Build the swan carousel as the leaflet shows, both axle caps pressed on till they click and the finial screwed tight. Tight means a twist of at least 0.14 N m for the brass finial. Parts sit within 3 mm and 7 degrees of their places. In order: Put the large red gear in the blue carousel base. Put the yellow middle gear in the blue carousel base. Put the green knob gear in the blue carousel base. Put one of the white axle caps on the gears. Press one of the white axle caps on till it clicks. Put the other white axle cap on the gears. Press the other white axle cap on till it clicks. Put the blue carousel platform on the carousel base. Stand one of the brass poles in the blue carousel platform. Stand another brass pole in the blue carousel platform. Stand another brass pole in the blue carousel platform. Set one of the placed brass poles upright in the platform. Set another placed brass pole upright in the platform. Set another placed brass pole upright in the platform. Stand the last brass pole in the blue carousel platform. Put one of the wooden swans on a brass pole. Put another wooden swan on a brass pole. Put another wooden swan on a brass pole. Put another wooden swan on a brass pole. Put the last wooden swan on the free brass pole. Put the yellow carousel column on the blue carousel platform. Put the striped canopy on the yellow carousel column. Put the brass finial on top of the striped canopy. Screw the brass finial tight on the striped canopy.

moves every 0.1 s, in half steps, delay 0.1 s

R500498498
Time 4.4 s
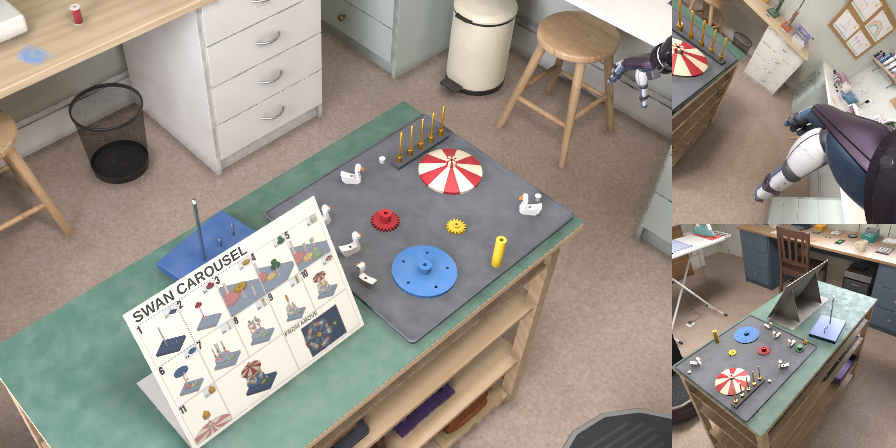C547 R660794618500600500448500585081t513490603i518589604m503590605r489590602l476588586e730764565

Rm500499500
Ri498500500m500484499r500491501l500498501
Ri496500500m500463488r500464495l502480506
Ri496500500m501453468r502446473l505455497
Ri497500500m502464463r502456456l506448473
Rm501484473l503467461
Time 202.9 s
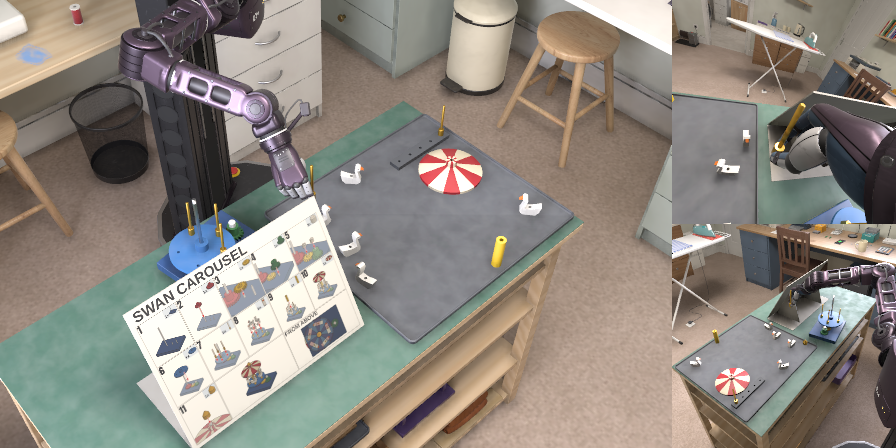C547 R483799541536593506522497402003t513529604i513551605m505537555r492535548l482535544e403749591

R403504441
R402506445
R401510450498502502500
R400516456
R399522462498500500500
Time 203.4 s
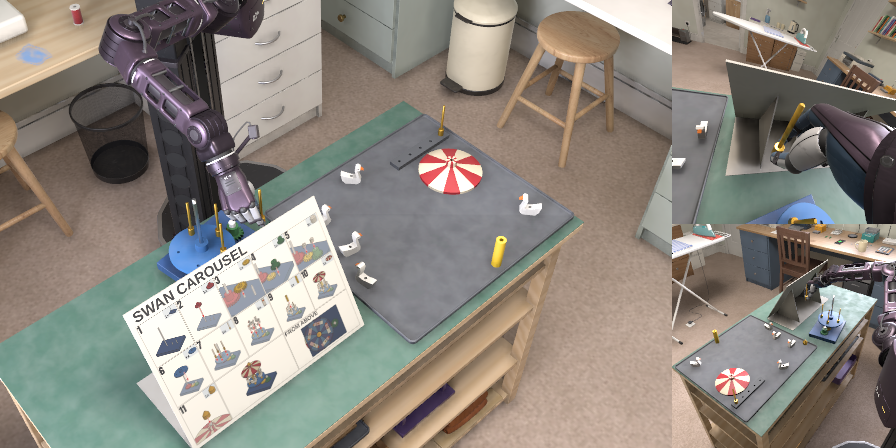C547 R459801527536593505521497402003t513529604i513551605m505537555r492535548l482535544e394745596

R399530470498500500500
R398538479
R405550492
R415562502
R440570516498500502500
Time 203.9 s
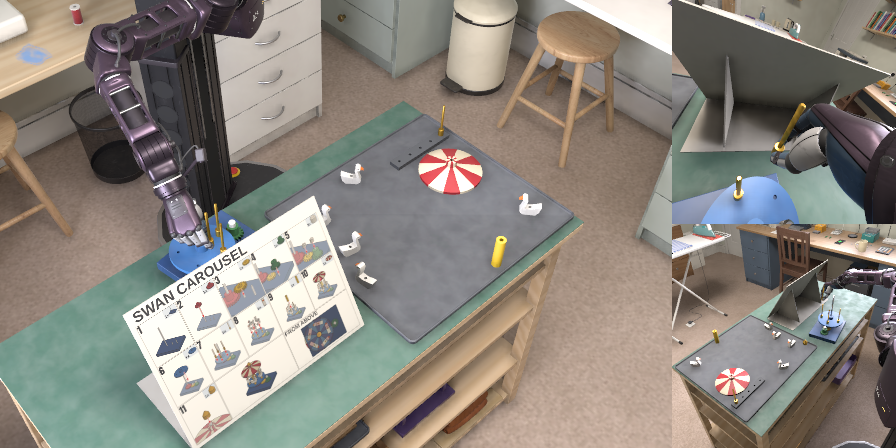C547 R433811521537593504521496402003t513529604i513551605m505537555r492535548l482535544e384753600

R466572525
R486560525
R497546517
R501524508
hold
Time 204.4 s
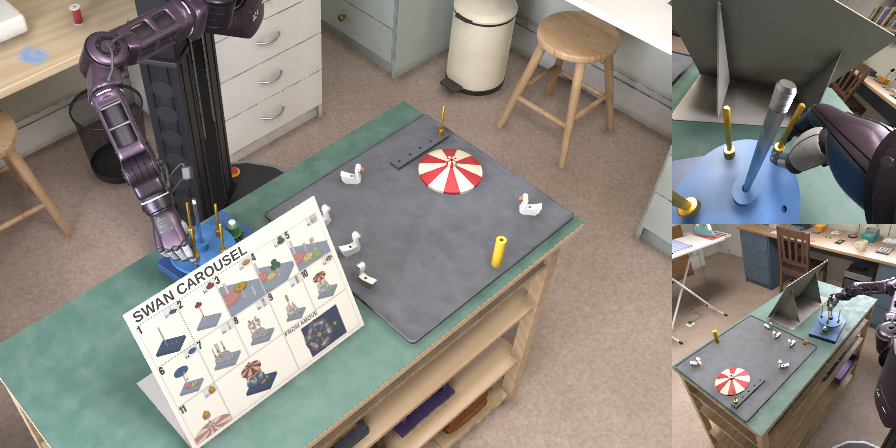C547 R426826525536593504521496402003t513529604i513551605m505537555r492535548l482535544e379760602

hold
hold
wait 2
R507498503
hold
hold
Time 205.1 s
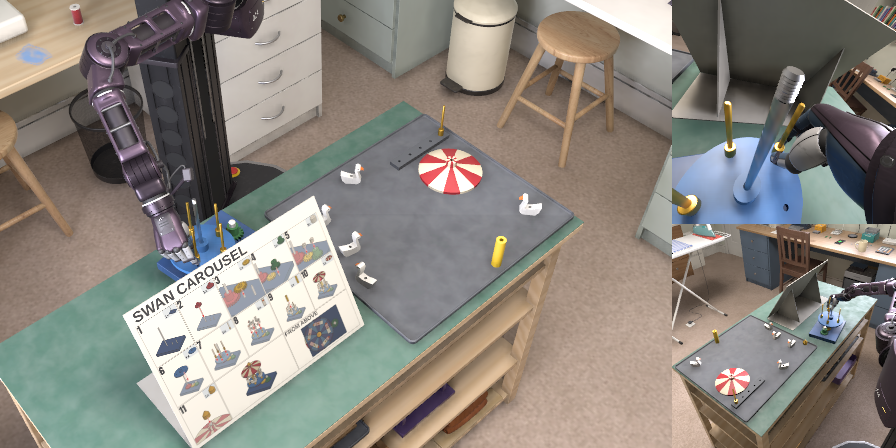C547 R427826525536593504521496402003t513529604i513551605m505537555r492535548l482535544e380760602

hold
R500504502500500498500e494524501
R500512502499500496500
R500514502
R502512502
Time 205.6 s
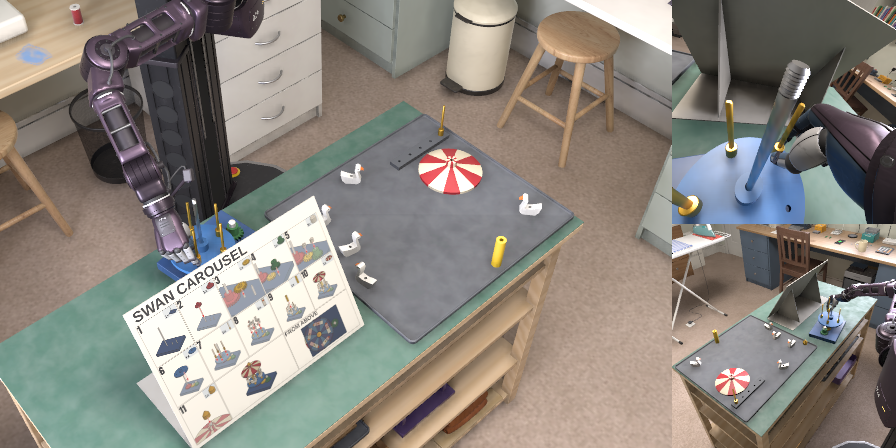C547 R427828525537593503521495402003t513529604i513551605m505537555r492535548l482535544e379763602

hold
hold
hold
R502504502
R502508502
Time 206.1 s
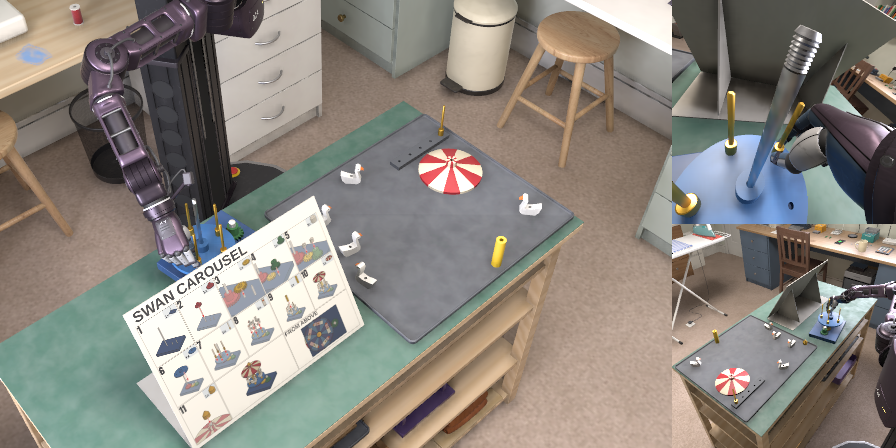C547 R427829525537593503521495402003t513529604i513551605m505537555r492535548l482535544e379764602

hold
hold
hold
Rt501505499i500495499
R500496502t500502500i500498500
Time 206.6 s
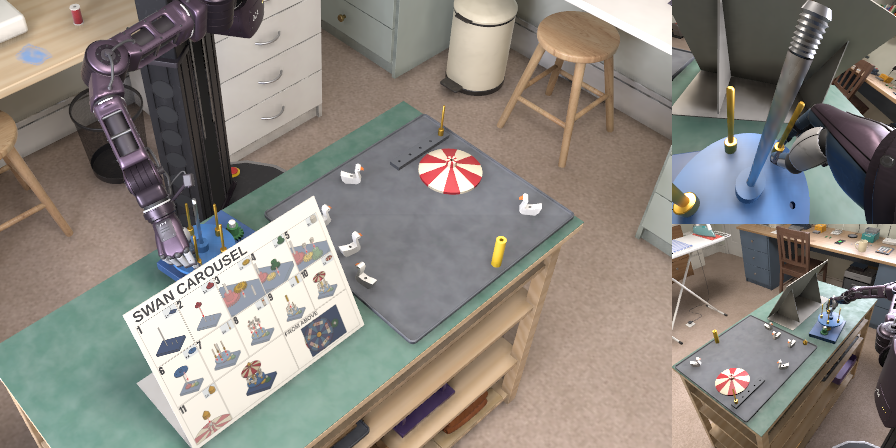C547 R427830525538593503521495402003t513529604i513551605m505537555r492535548l482535544e379765602

Rt500499500i500501500
Rt500497500i500503500
Rt500495500i500505500
Rt500491500i500508500m500501503r500499503l500500502
Rt500493500i500505500m500500504l500500503
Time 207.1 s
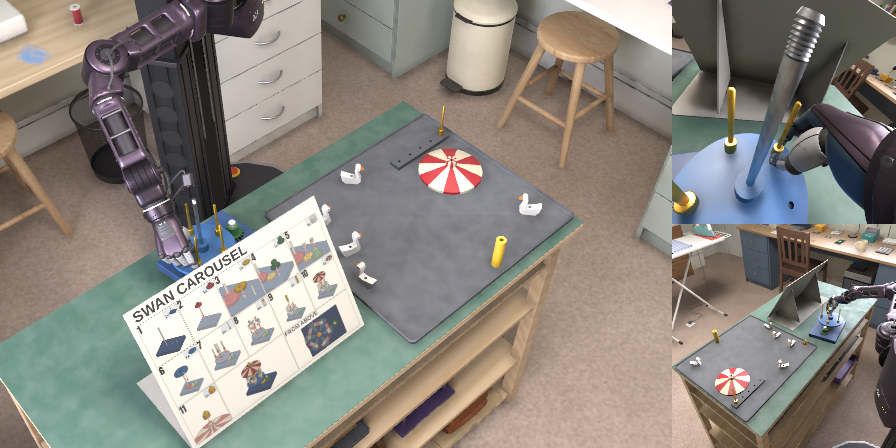C547 R427830525537593503521495402007t513526605i513554606m505537555r492535548l482535544e379764602

Rm500500503l500499503
Rm500500504r500500502l501498504
Rm500499503
Rm500499503r500500502
Rm500500502l500500502
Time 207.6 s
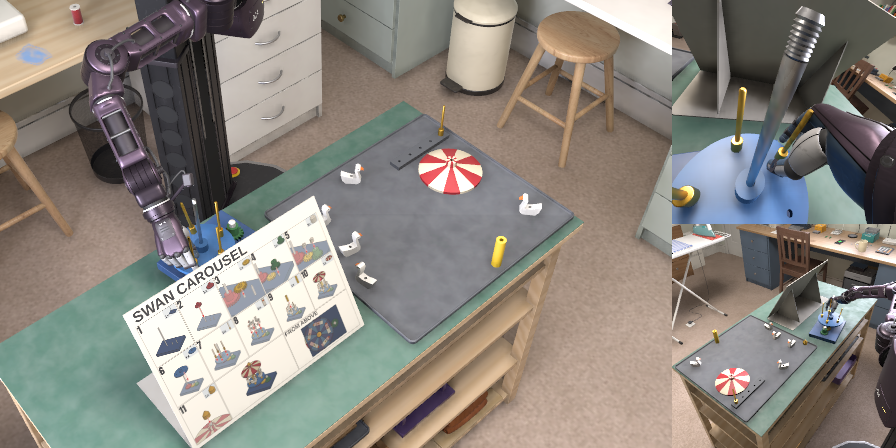C547 R427830525537593503521495402016t513519605i513559606m505537560r492534552l482533548e379764602

Rr500500502
Rl500500501
Rr500500502
hold
hold
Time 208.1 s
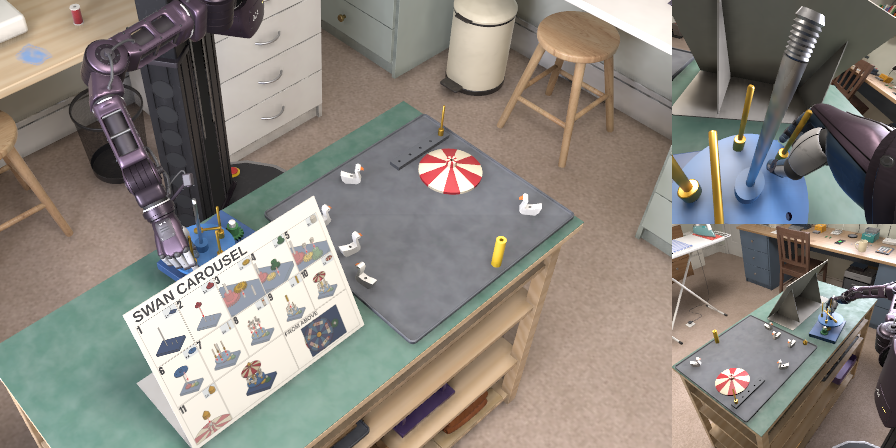C547 R427830525537593503521495402016t513519605i513559606m505537562r492534554l482533550e379764602

hold
hold
hold
hold
hold
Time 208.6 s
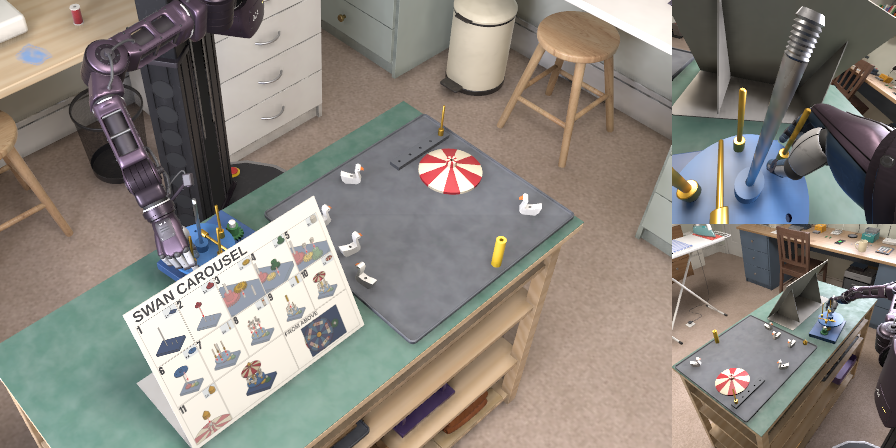C547 R427830525537593503521495402016t513519605i513559606m505537562r492534555l482533550e379764602

hold
hold
hold
hold
hold
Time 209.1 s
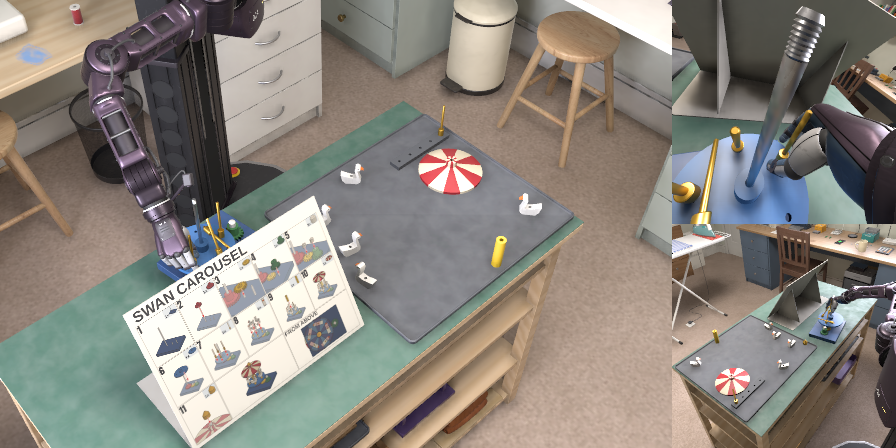C547 R427830525537593503521495402016t513519605i513559606m505537562r492534555l482533550e379764602

hold
hold
hold
hold
hold
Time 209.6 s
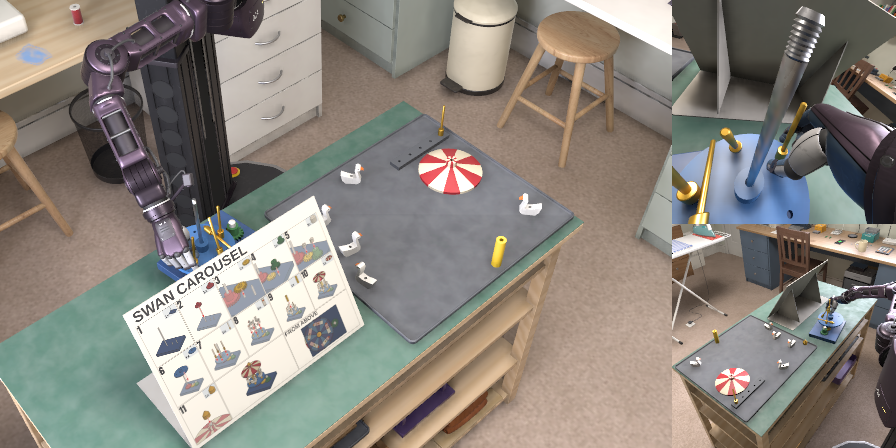C547 R427830525537593503521495402016t513519605i513559606m505537562r492534555l482533550e379764602

hold
hold
hold
hold
hold
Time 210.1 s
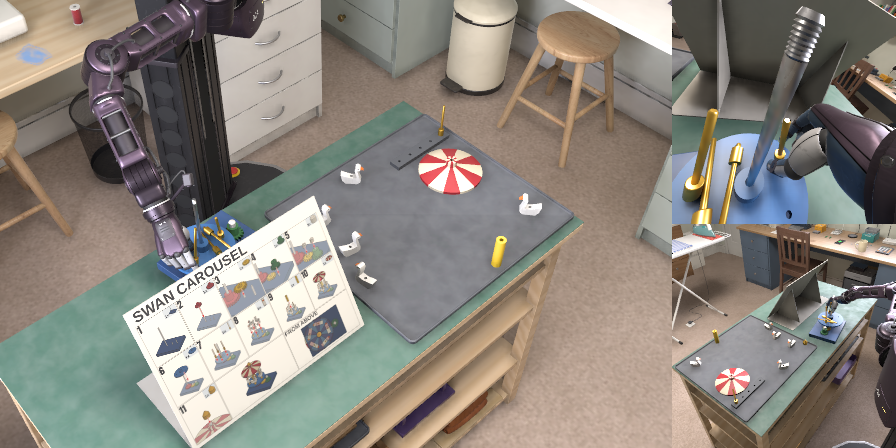C547 R427830525537593503521495402016t513519605i513559606m505537562r492534555l482533550e379764602

hold
R501498506492498501500t500503499i500498499
R500496508484496503500t500507499i500493499m500500499r500500499l500500499e488500510
R498498513478496504500t500504499i500497499m500500501r499500500e486494513
R498498511478496504500t500506499i500494499m500500498r500500498l500500498e490492510
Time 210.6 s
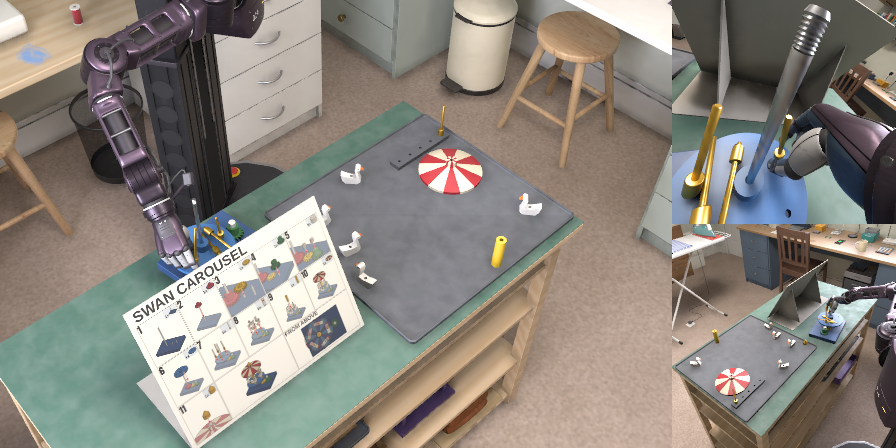C547 R426830525537593499522491403013t513521604i513557605m505537562r492534555l482533550e378764603

R500498508486496503500t500497501i500503501m500500501r500500501l500500501
Rl500500501
hold
hold
hold
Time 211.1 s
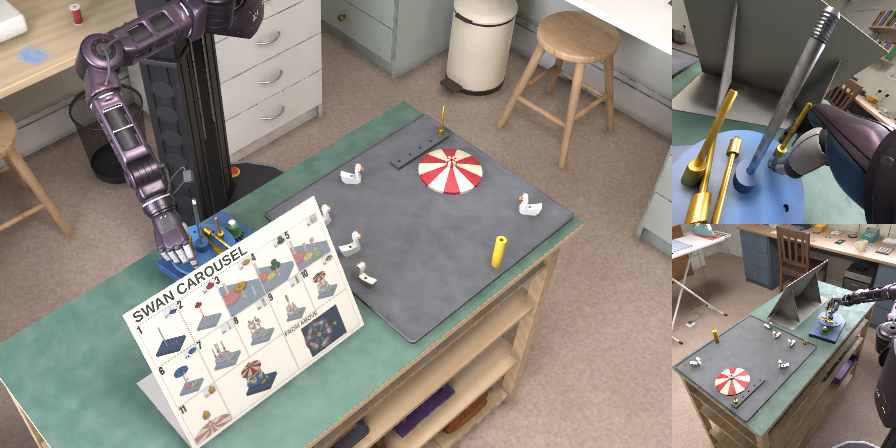C547 R426830526535593491525481405013t513521605i513557606m505537562r492534556l482533550e376763605

hold
hold
hold
hold
hold
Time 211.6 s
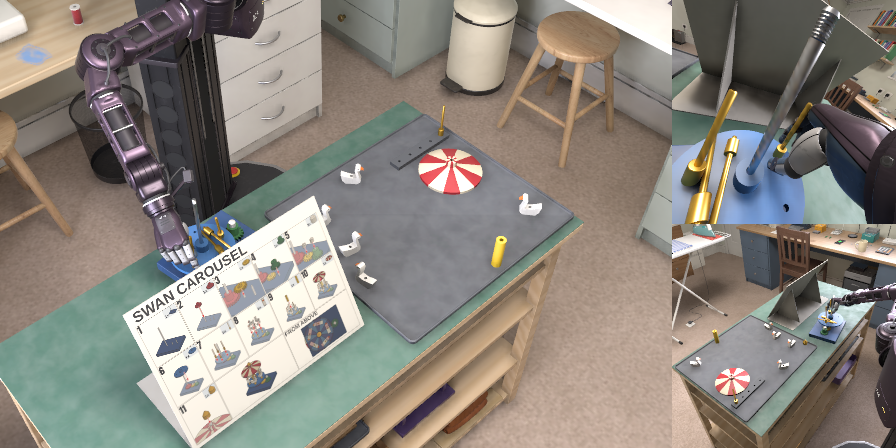C547 R426830526535593491525481405014t513521605i513558606m505537562r492534556l482533550e376763605

hold
hold
hold
hold
hold
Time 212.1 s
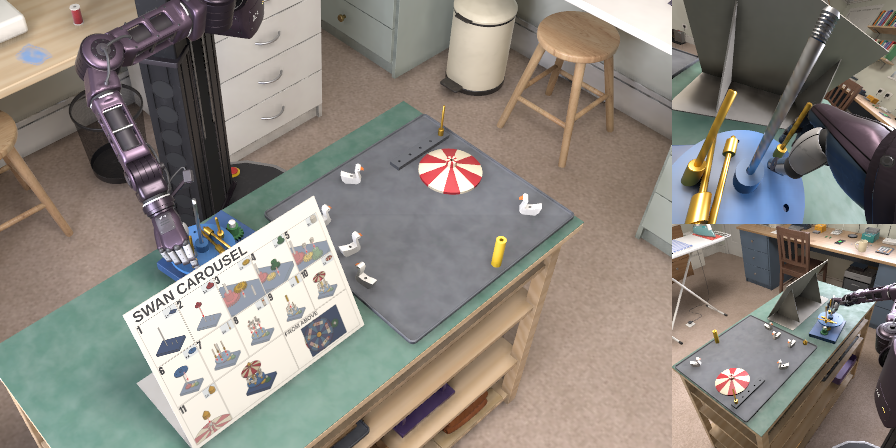C547 R426830526535593491525481405014t513521605i513558606m505537562r492534556l482533550e376763605

hold
hold
hold
R502500498508502499500t500499500i500501500
R501498496516504497500
